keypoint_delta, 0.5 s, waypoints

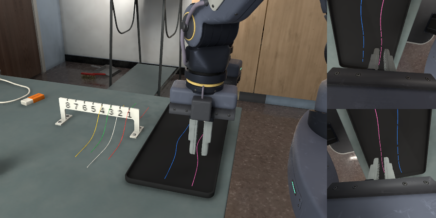R 117 320 677, 0 100 0, -92 0 39, 11. L 73 319 509, 0 100 0, 98 1 -20, 11. Base. Camera 1215, 1 43 90, 100 -2 0

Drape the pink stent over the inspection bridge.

R500529500500500500500501500 L499530500502500501501500500 B500500500
